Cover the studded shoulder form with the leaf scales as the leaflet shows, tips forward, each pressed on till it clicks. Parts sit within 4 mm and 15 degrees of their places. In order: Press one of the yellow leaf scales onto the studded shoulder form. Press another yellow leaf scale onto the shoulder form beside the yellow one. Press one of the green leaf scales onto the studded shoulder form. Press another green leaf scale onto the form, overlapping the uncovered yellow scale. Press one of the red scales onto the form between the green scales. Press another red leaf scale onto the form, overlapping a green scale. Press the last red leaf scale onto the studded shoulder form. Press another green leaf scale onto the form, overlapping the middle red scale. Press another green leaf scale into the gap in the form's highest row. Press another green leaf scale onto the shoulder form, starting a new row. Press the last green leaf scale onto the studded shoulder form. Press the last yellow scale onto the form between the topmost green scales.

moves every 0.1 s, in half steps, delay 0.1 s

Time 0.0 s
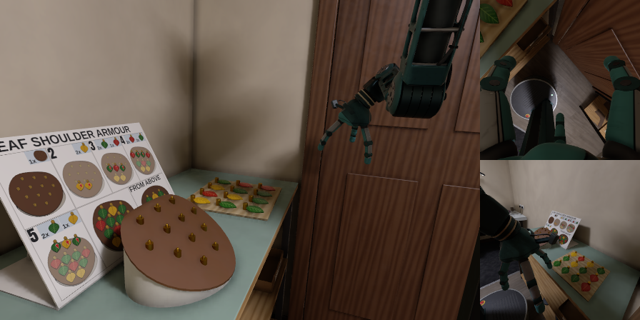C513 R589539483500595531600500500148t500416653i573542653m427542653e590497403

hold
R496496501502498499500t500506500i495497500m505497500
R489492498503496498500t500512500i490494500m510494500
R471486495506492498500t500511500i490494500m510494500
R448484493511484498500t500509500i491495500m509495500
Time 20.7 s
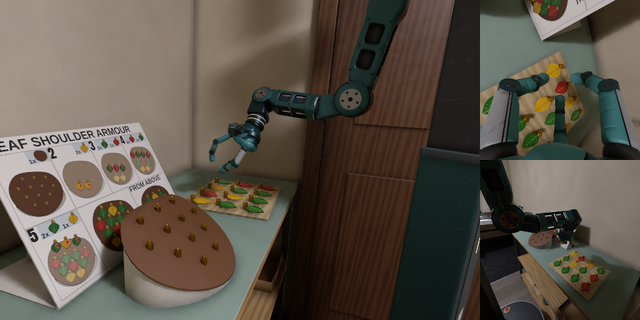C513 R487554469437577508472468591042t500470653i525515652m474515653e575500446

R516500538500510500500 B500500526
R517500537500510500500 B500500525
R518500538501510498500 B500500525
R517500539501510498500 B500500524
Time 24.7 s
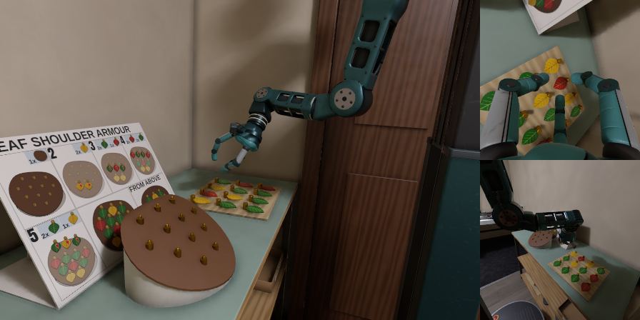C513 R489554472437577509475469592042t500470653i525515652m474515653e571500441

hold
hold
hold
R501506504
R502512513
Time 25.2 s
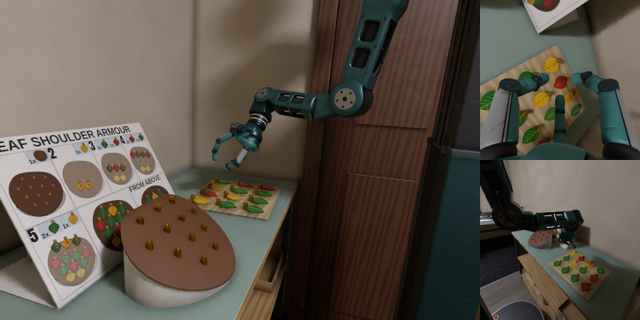C513 R489554473437577510476469592042t500470653i525515652m474515653e572500441

R504524527501502497500
R505534538499504496500
R506544547498506494500
R507548551498504494500
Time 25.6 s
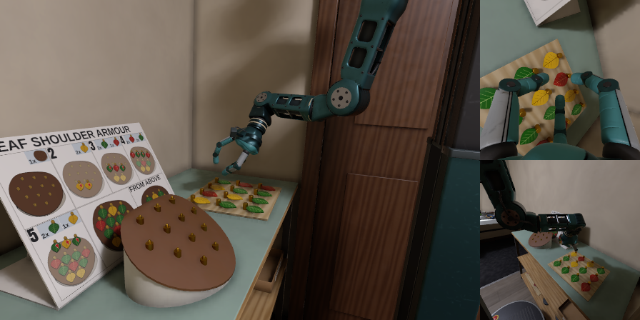C513 R490561480440579511477470593042t500470653i525515652m474515653e568499445

R506544547501504494500
R505534538
R504524524501502497500
R503514515
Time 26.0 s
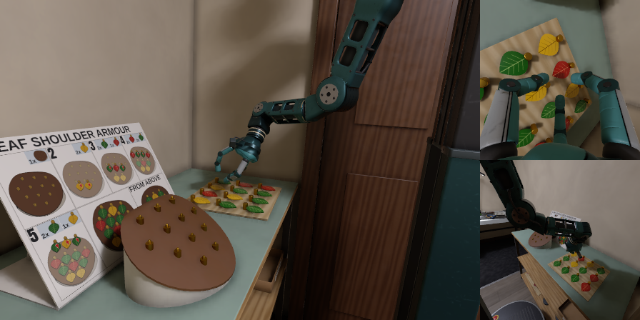C513 R491568488442580512478470593042t500470653i525515652m474515653e564497451

hold
hold
hold
R500504500
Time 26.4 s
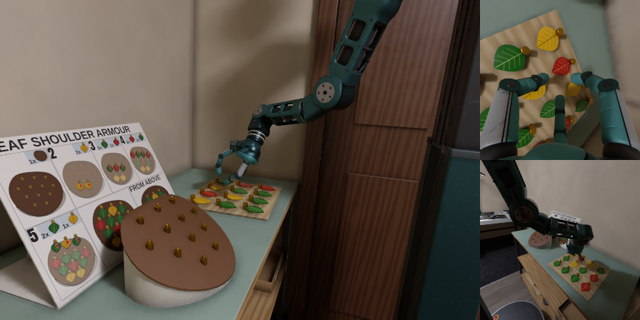C513 R491569489442581512478471593042t500470653i525515652m474515653e564497452

R500518500500502500500e500518500
R498532501e500534500
R500538500e502544499
R498528501e500534500
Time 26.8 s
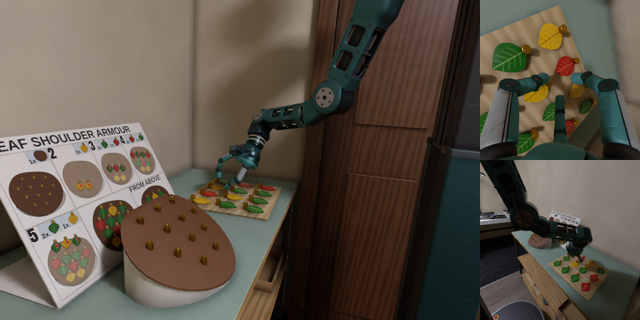C513 R491575489442581512479471593042t500470653i525515652m474515653e564502452

R500516500
hold
hold
hold
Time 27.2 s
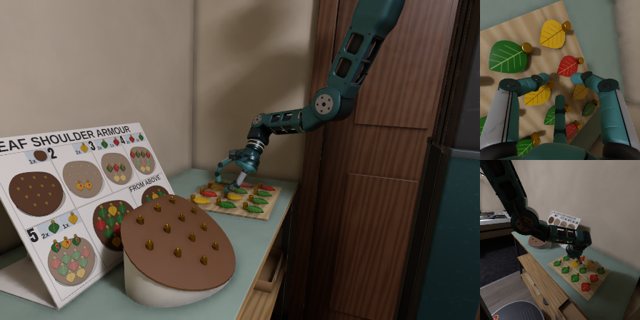C513 R491577489442581513479471593042t500470653i525515652m474515653e564504452

hold
R499506498t500503500i498499500m503498500
R499514498499498498500t500505500i496498500m505497500
R501520497t500505500
R501522497t500505500i496498500m505497500
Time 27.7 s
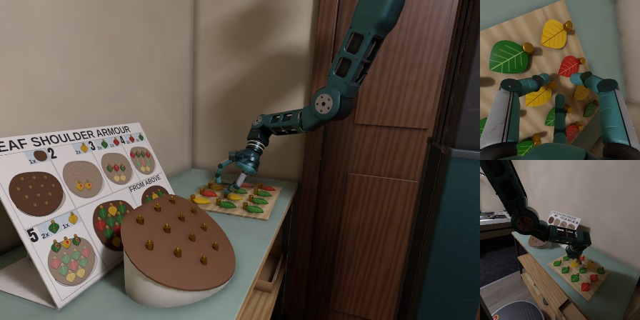C513 R491578489443581512478471593036t500474653i523513652m477513653e563503453

R501520497t500505500i496498500m505497500
R500514500t500505500i496498500m505497500
Rt500505500i496498500m505497500
R500502500t500505500i496498500m505497500
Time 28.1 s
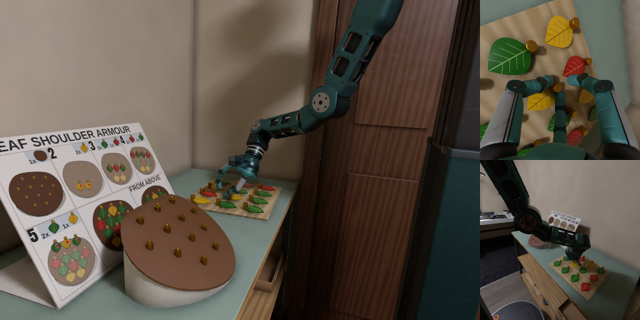C513 R491582488443581512478471593024t500480653i519511652m483510653e562503454

Rt500505500i496498500m505497500
Rt500503500i496498500m503498500
Rt500500499i496498500m501500499
Ri496498500
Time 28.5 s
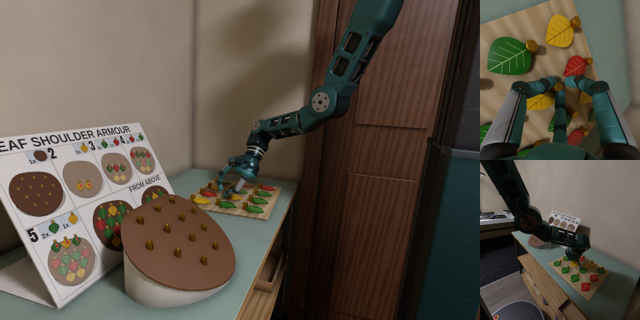C513 R491582488443581512478471593016t500483653i514508652m486508654e562503454

Ri496498500
Ri496498500
Ri496498500
Ri496498500
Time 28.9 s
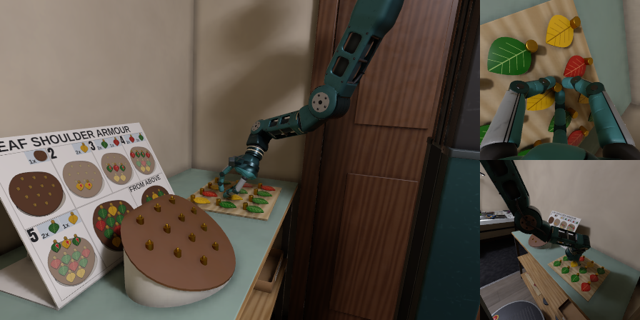C513 R491582488443581512478471593014t500483652i510506652m485508653e562503454

Ri496497500
Ri499499499m502499499
Rt500506497i492496495m509495495
Rt500512494i485492489m517490490
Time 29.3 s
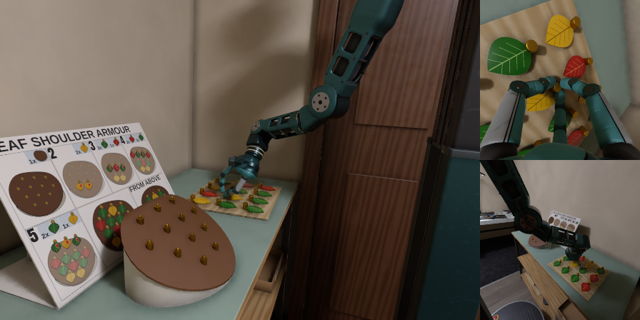C513 R491582488443581512478471593011t500483652i507504652m486508652e562503454

Rt500516492i481489486m520488487
R500492500t500513494i485491490m516490491
R499480498t500510495i489494493m513492493
R499464488
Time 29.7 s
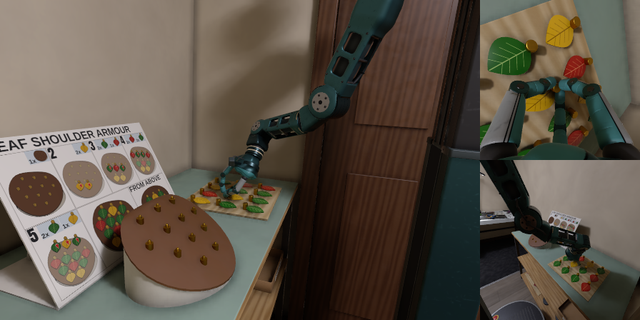C513 R491580488443581512478471593008t500484651i506503651m487507652e562503453

R499454474
R499450450501502502500
R497454426t500512495i488492492m515490491
R497460407501502502500t500514493i486491490m517489489
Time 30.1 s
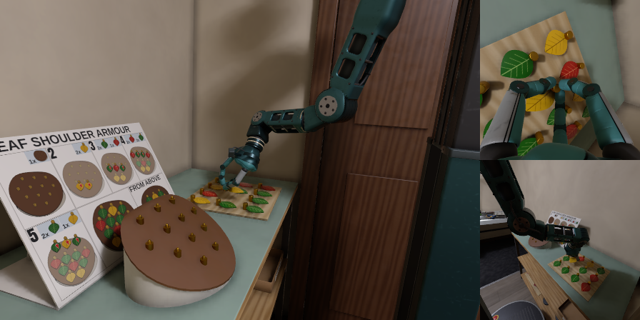C513 R491572481443581513479471593009t500484651i506503651m487507652e568506444

R495466399501502502500t500515493i484490489m519488488
R496472396499502503500m518488488
R497476395501502504500m518488488
R496478393501504504500t500515492m518488488
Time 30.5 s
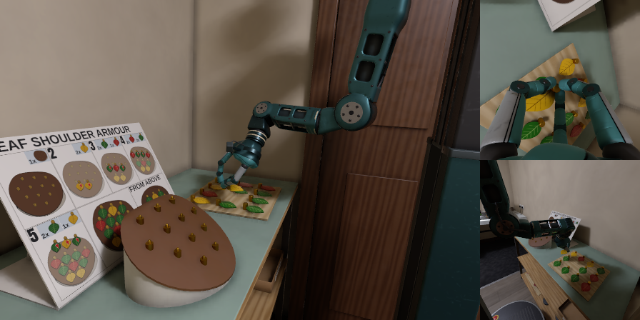C513 R490564458442580515481469593008t500484652i506503651m487507652e578508434

R496480393m518488488
R495482394499502503500m518488488
R496486393499502503500m518488488
R495486391499502503500m518487488
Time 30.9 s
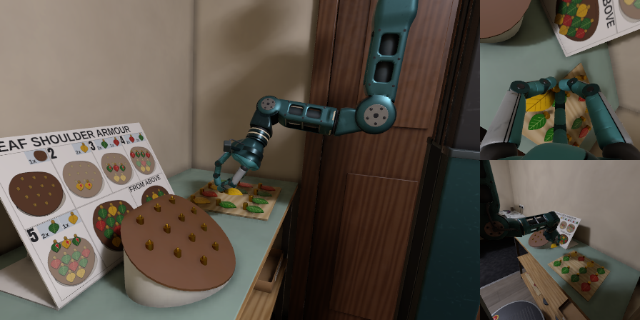C513 R489561439441579516484468593008t500484651i506503651m487507652e585509431

R496488393499502503500i485490489m518487488
R496488393499502503500i485490489m518487488
R495490391499502503500i485490489m518487488
R495490391499502503500i485490489m518487488
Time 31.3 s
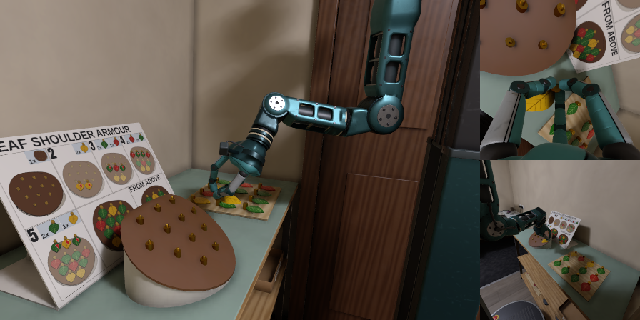C513 R488558414440578518487467594008t500484651i506503651m487507652e585509432

R495492391499502503500i485490489m518487488
R496498393498502501500i485490489m518487488
R496500393498502501500i485490489m518487488
R498506402499502503500i485490489m518487488
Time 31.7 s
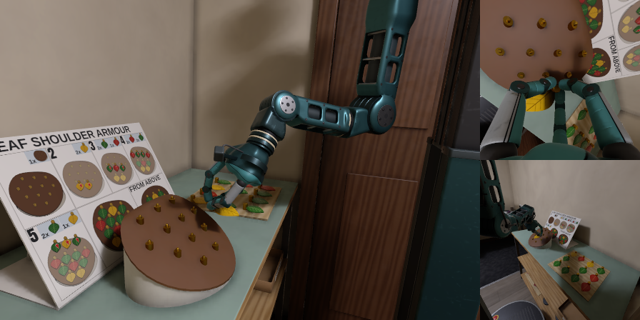C513 R487557392439577520489467594008t500484651i506503651m487507652e578508429

R497510415i485490489m518487488
R497520436i485490489m517487488
R498526458i485490489m517486488
R501526480500502500500i485490489m517486488
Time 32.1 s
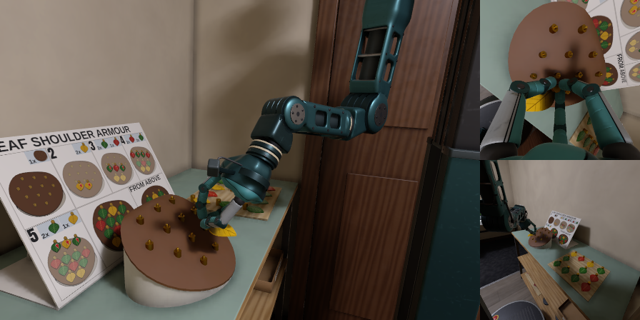C513 R487560378438576521490467594008t500484651i506503651m487507652e572508423

R500518493i485490489m517486488
R500510500i485490489m517486488
Ri485490490m517486488
Ri485490490m517486488
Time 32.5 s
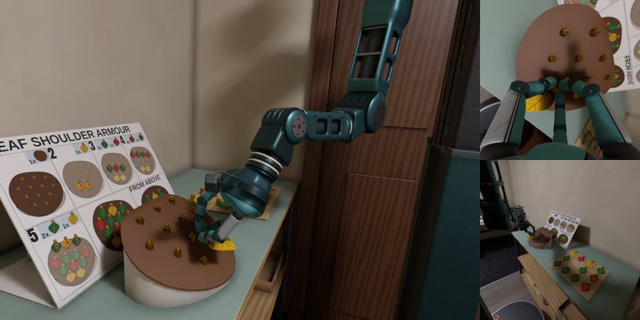C513 R486564377438576521491467594008t500484651i506503651m487507652e571507422

Ri485490490m517486488
Ri485490489m517486488
Ri485490489m517486488
Ri485490489m517486488
Ri485490489m517486488
R500502500i486490489m517485488
R499506498499498498500t499516492i486490489m517485488
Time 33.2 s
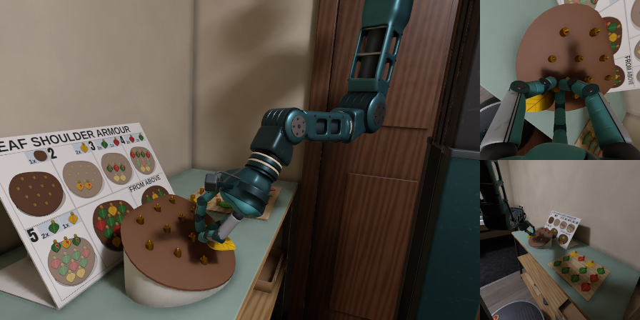C513 R486564377438576521491467594008t500484651i506503651m487507652e572507422

R499512496498498497500i486490489m517485488
R497520492497500495500i486490490m517485488
R496526491495500493500i486490490m517485488
R495524493t499516492i486490490m517485488
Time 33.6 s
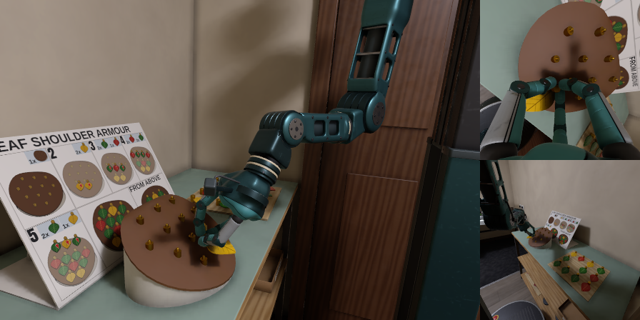C513 R486567375441578519489469594008t500484652i506503651m487507652e570507421

R499520498t499516492i486490490m516485488
R500516500t499516492i486490490m516485488
R500514500t499516492i486490490m516485488
R500518500i486490490m516485488
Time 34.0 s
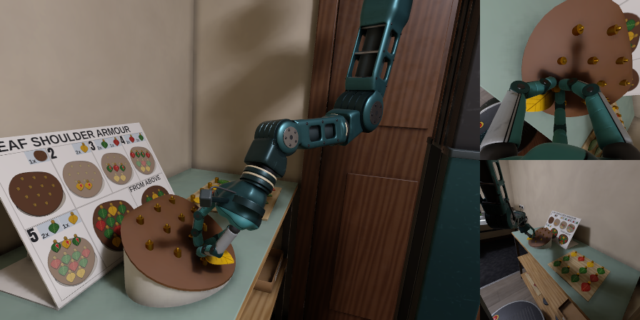C513 R486571375441579519489469595008t500484652i506503651m487507652e569507421

R503522501i486490490m516485488
R504528502t499515492i486490490m516485488
R505536504t499515492i486490490m516485489
R504536502t500514493i482490487m519489489
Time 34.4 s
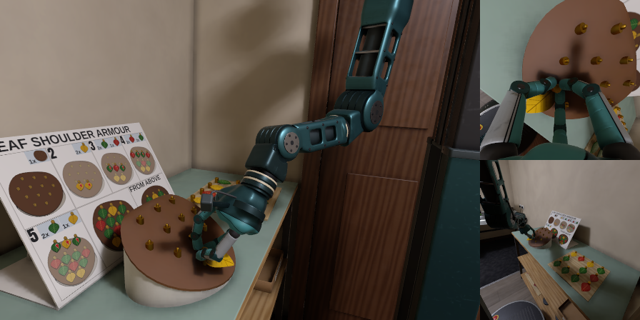C513 R486572375439578518489470595008t500485651i507504651m487507651e568507420

R504532502501500494500
R504520502
R501508502
R500500500
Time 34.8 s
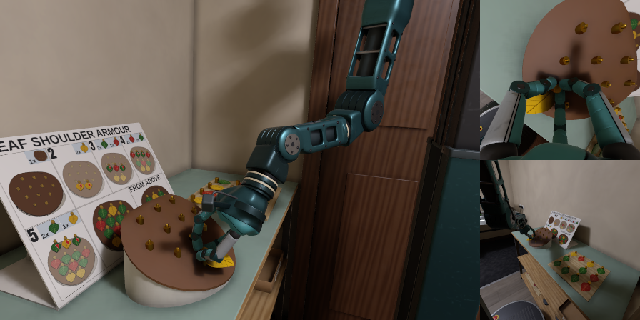C513 R486572375440578518489470595008t500485651i506504651m487507651e569507421

R500494500
R500494500
hold
Ri484491489m520488487
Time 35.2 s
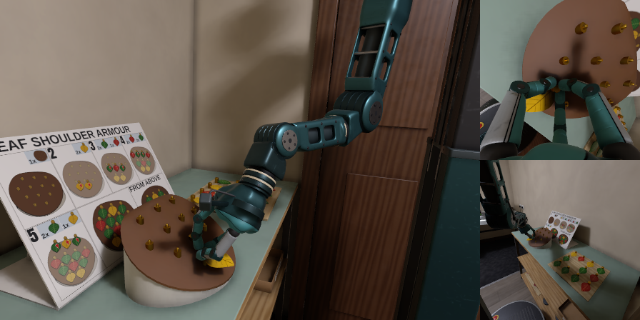C513 R486572375441579518489470595008t500484652i505503651m487507652e569507421

R502496499
Rt500511494i488493492m515491491
Rt500504498i496498497m505497497
R500498500t500499500i501500500m499500500
Rt500499500i501501500
R500496500t500498500i502501500m499501500
R500488500t500498500i502501500m499501500
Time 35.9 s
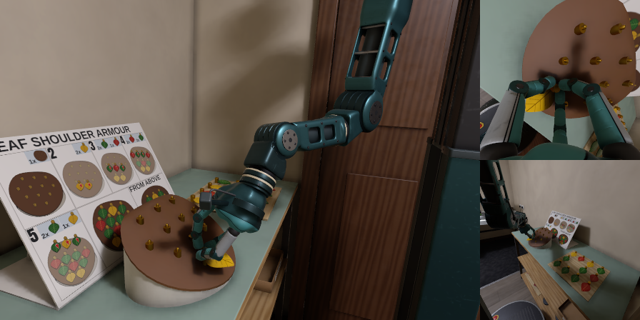C513 R486571375441579518489470595011t500482652i506504651m485509653e569507421

R501480502t500495500i507504501m496502500
R502468510t500489500i516509501m490505499
R503460525i516509502m491505500
R501460550500498500500i512507501
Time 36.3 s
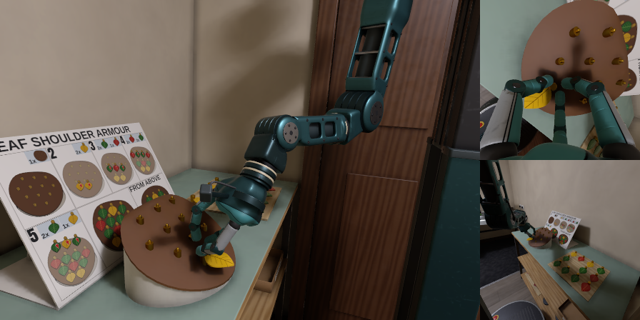C513 R486565377441579518489470595034t500472652i519511652m478513652e571507423

R498468574501498502500
R496482596i503502500
R494490607501500502500
R490498612501498502500
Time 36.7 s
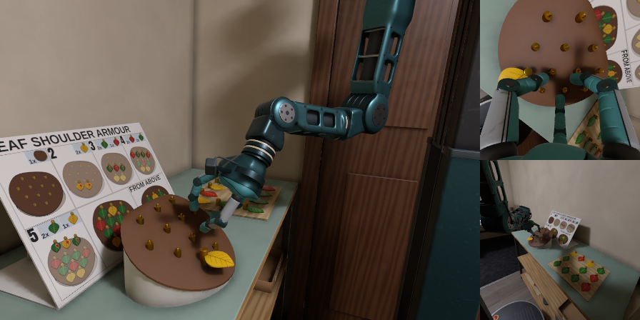C513 R485560392441579517488470595041t500470652i525514652m475514652e577508429

R487500611
R483504609502498503500
R482508607
R480510609
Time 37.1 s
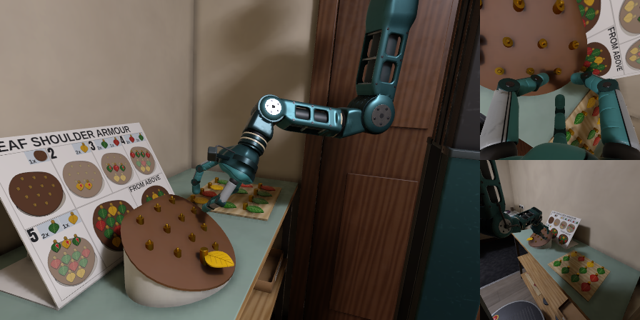C513 R482561417439578516486469594042t500470652i525515652m475514652e581509431

R476510609503498501500
R472510607
R472514607501498502500
R469516607
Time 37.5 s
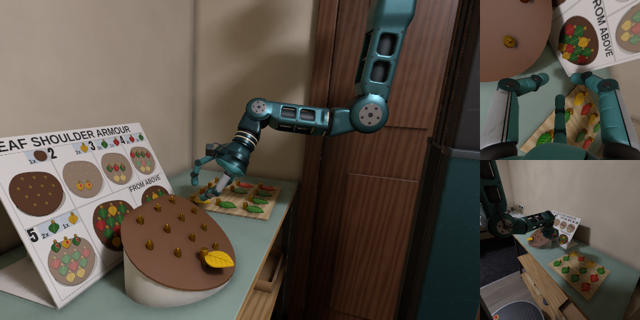C513 R478563437438577516485469594042t500470652i525515652m475514652e574508433

R468516605501500502500
R465518604
R465522600503500501500
R466526594503498501500
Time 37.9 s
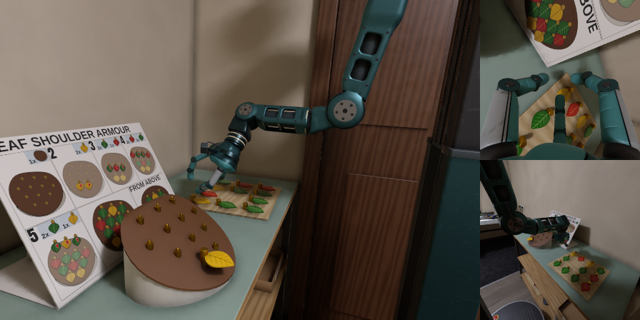C513 R470567461437576516485468594042t500470652i525515652m475514652e563506441

R468528583
R474532564501500502500
R482536544
R493532522
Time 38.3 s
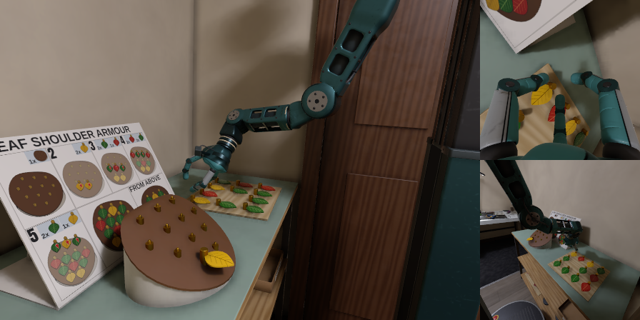C513 R465574475436575516484467593042t500470652i525515652m475514652e551500450

R499522506
hold
R500504500
R500500500
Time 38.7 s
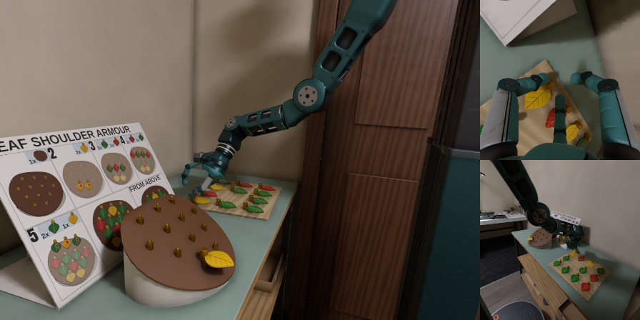C513 R464577476436575516485467593042t500470652i525515652m475514652e549499452

hold
hold
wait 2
R500506500t500504500i496498500m504498500
R500514500
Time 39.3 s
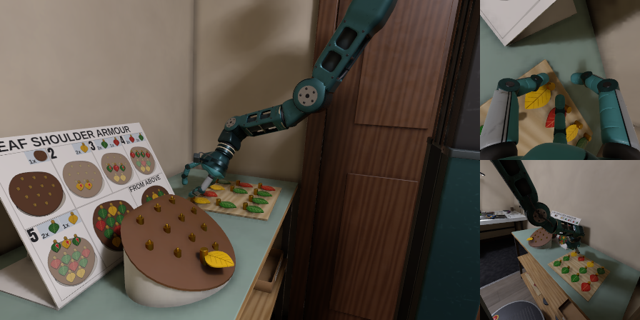C513 R464577476436575516485467593042t500470652i525515652m475514652e549499452

R498520501i496498500m504497500
R498522501t500504500i496498500m504497500
R500518500i496498500m504498500
R502514499t500504501i496498500m504497500
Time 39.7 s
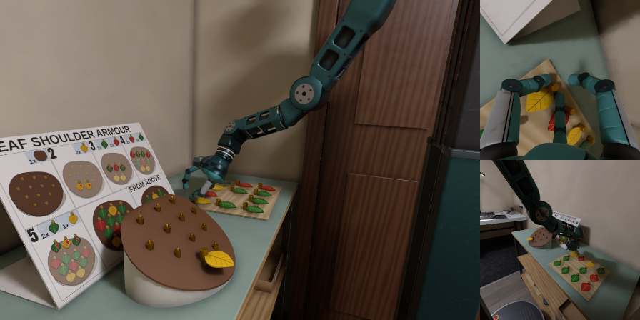C513 R464581476436575516485467593030t500476652i520512652m480511653e546497454

Rt500504501i496498500m504497500
Rt500504500i496498500m504497500
Rt500506500i496498500m505497500
Rt500506500i496498500m505497500
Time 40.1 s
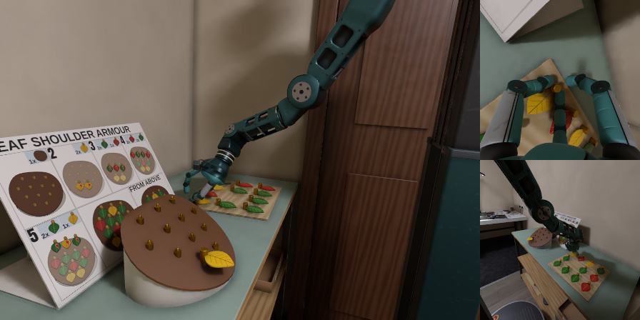C513 R464582476436575516485467593020t500481653i516509652m485509653e546497454

Rt500501500i496497500m501500500
Rt500499499i496497500
Ri495497500
Ri495497500
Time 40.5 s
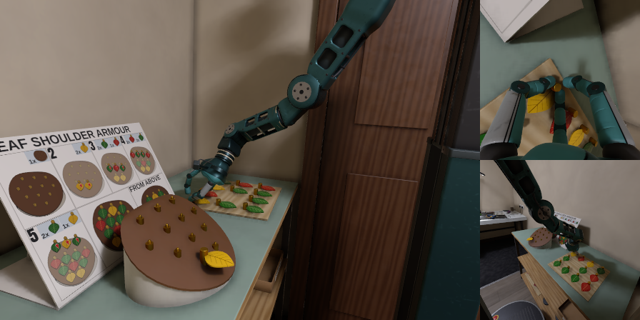C513 R464582476436575516485467593015t500481653i511506653m486508653e546497454

Ri495497500
Ri495497500
Rt500504498i496498497m506497497
Rt500509496i491495493m512493493
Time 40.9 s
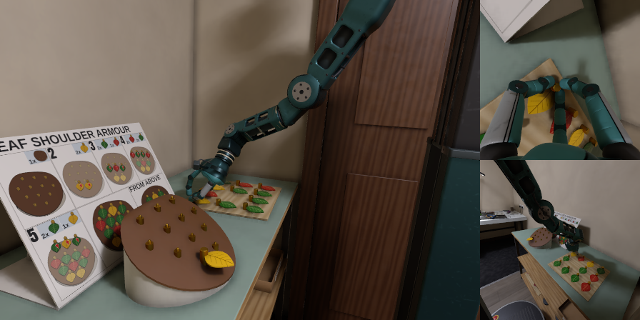C513 R464582476436575516485467593011t500481652i506504653m486508653e546497454

Rt500512495i487493490m516491491
Ri488493492m514492492
Ri489494493
R500490500
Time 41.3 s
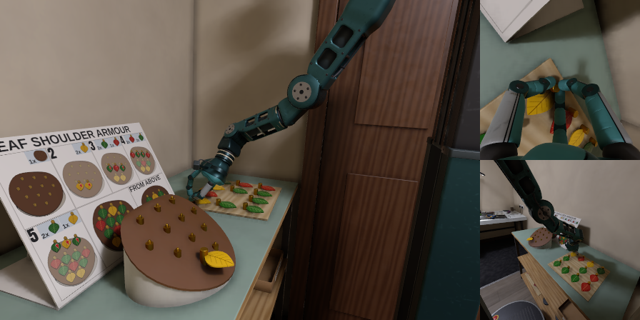C513 R464582476436575516485467593008t500483652i505503651m488507652e546497454

R500480500
R503464491
R507450475
R515446451500502500500
